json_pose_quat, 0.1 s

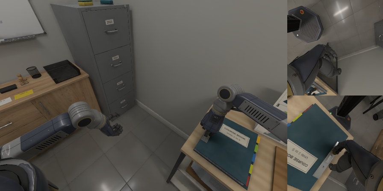R 513 -267 70, 44 -24 -87, -76 42 -50, 44, tips 15 17 125, 24 75 125, 6 76 125, -10 40 66, -22 39 60. L 446 217 102, 84 -34 -43, 43 -9 90, 47, tips 15 -16 124, 21 -78 125, 4 -78 125, -13 -78 122, -28 -80 109. Base. Camera 115 16 596, 73 14 -66, 19 -98 0
{"right": {"position": [0.513, -0.267, 0.070], "rotation": [0.131, -0.493, 0.831, -0.222], "gripper": 0.044, "thumb": [0.015, 0.017, 0.125], "index": [0.024, 0.075, 0.125], "middle": [0.006, 0.076, 0.125], "ring": [-0.010, 0.040, 0.066], "little": [-0.022, 0.039, 0.060]}, "left": {"position": [0.446, 0.217, 0.102], "rotation": [0.454, 0.683, 0.499, 0.280], "gripper": 0.047, "thumb": [0.015, -0.016, 0.124], "index": [0.021, -0.078, 0.125], "middle": [0.004, -0.078, 0.125], "ring": [-0.013, -0.078, 0.122], "little": [-0.028, -0.080, 0.109]}, "base": [0.000, 0.000, 0.000]}

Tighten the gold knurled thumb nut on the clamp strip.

{"right": {"position": [0.508, -0.274, 0.066], "rotation": [0.088, -0.316, 0.912, -0.245], "gripper": 0.045, "index": [0.024, 0.076, 0.126], "middle": [0.006, 0.077, 0.125], "ring": [-0.010, 0.040, 0.065], "little": [-0.021, 0.039, 0.060]}, "left": {"middle": [0.004, -0.077, 0.126], "little": [-0.028, -0.081, 0.109]}}
